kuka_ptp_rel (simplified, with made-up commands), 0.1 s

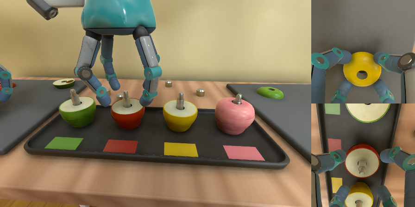R joints 110 23 -91 99 107 -71 140, 356 33 71, -1 -1 -100, 69 -73 0, 60, tips 0 -37 123, 37 0 123, 0 37 123, -37 0 124. L joints 92 79 -94 126 -85 70 -78, 377 294 43, 0 -1 -100, -77 -63 1, 43, tips 0 27 123, 28 0 123, 0 -30 123, -29 0 123. Torso joints 389. Base. Head -2 30. Camera 168 -2 155, 86 -3 -50, -3 -100 0

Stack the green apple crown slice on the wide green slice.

R: PTP_REL {A1 -0.41, A2 3.32, A3 0.08, A4 1.97, A5 0.02, A6 -0.52, A7 -1.31}
R: GRIP(58.5)
R: SET_thumb({thumb_x 0.0, thumb_y -0.3, thumb_z 1.0})
R: SET_index({index_x 0.3, index_y 0.0, index_z 1.0})
R: SET_middle({middle_x 0.0, middle_y -0.1, middle_z 1.0})
L: PTP_REL {A1 1.26, A2 -2.65, A3 1.18, A4 0.04, A5 1.07, A6 1.01, A7 2.95}
L: GRIP(28.9)
